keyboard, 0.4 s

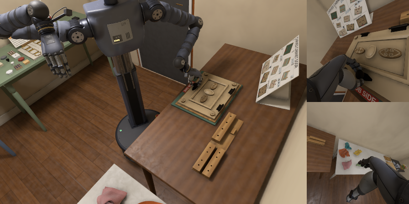R -418 489 708, 0 100 0, 38 0 -93, 96, tips 15 -12 123, 21 106 124, 4 106 125, -13 107 122, -28 104 102. L 176 990 1074, 1 100 1, -98 1 -18, 26, tips 14 -26 125, 25 -67 126, 6 -67 126, -10 -40 66, -21 -39 60. Base. Camera 1052, -8 72 68, 99 11 0

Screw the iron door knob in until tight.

L> d2 r1 s1 e36 x16 thumb 1 -13 -3 index -2 6 -1 middle 0 6 -2 ring 0 0 -3 little 1 0 -3
